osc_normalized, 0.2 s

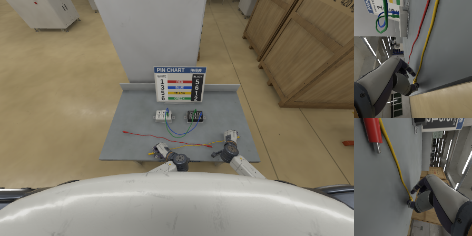R 423 -375 14, 20 -72 -67, 98 18 10, 9, tips 14 30 124, 15 65 125, 7 43 74, -10 41 66, -21 40 59. L 325 134 13, -8 74 -67, -98 -19 -9, 11, tips 14 -28 124, 16 -63 126, 7 -44 74, -10 -40 66, -21 -39 60. Base. Head 0 58. Camera 118 0 750, 53 0 -85, 0 -100 0

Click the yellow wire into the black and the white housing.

[0.002, 0.001, -0.015, 0.000, 0.000, 0.000, 0.91, -0.001, 0.014, 0.000, 0.000, -0.015, 0.000, 0.000, 0.000, 0.000, 0.000, 0.000, 0.000, 0.000, 0.000, 0.000, -0.001, 0.002, -0.016, 0.000, 0.000, 0.000, 0.87, -0.001, -0.009, 0.003, 0.000, 0.019, 0.000, 0.000, 0.000, 0.000, 0.000, 0.000, 0.000, 0.000, 0.000, 0.000, 0.000, 0.000, 0.000, 0.000, 0.000]
